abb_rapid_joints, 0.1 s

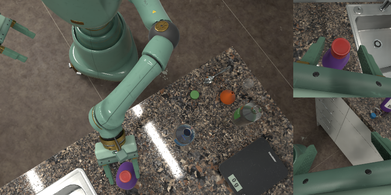R joints 78 44 -44 129 -105 83 -58, 399 -48 215, 9 79 -60, 88 22 42, 110. L joints 125 37 -109 65 -134 78 36, 741 381 259, 69 35 -63, 43 -90 -2, 66. Torso joints 281. Camera 702 436 1125, -23 -5 -97, -22 98 0
T_ROB_R: MoveAbsJ [78.0,43.8,-44.0,128.7,-104.8,83.5,-58.3], vmax, fine, tool0;
T_ROB_R: g_MoveTo 110.0;
T_ROB_L: MoveAbsJ [124.9,36.9,-108.9,64.5,-134.5,77.6,35.8], vmax, fine, tool0;
T_ROB_L: g_MoveTo 66.3;
Set_torso [280.6];

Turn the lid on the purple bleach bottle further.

T_ROB_R: MoveAbsJ [77.9,43.9,-43.9,128.7,-104.8,83.5,-58.4], vmax, fine, tool0;
T_ROB_L: MoveAbsJ [125.0,36.7,-109.0,64.6,-134.8,77.8,36.2], vmax, fine, tool0;
